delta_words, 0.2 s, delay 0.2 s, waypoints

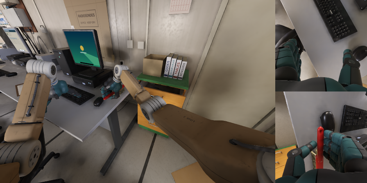R -231 441 620, -48 86 19, -76 -51 40, 22, tips 0 -29 181, 43 19 184, 14 19 184, -14 19 184, -43 19 184. L -494 374 471, -32 89 33, 79 7 61, 156, tips 0 97 180, 43 -93 183, 14 -93 183, -14 -93 183, -43 -93 183. Head -20 33. Camera 515, 0 55 83, 100 0 0

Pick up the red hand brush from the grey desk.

R right 1 up 16 away 1 close 20t500527489i500488496m500488496r500488496l500488496 L right 0
